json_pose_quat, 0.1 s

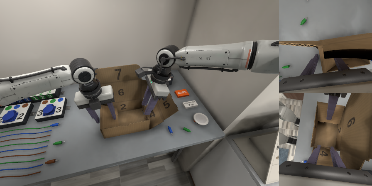R 503 -37 86, -4 24 -97, 98 19 0, 43. L 466 143 63, 2 -8 -100, 20 -98 8, 62. Base. Camera 149 -1 546, 70 -1 -72, -2 -100 0
{"right": {"position": [0.503, -0.037, 0.086], "rotation": [0.095, -0.631, -0.766, -0.080], "gripper": 0.043}, "left": {"position": [0.466, 0.143, 0.063], "rotation": [0.041, 0.994, 0.099, 0.005], "gripper": 0.062}, "base": [0.000, 0.000, 0.000]}

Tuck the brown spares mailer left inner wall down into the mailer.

{"right": {"position": [0.503, -0.038, 0.077], "rotation": [0.095, -0.632, -0.766, -0.075], "gripper": 0.044}, "left": {"position": [0.466, 0.145, 0.050], "rotation": [-0.039, 0.994, 0.099, -0.003], "gripper": 0.043}}
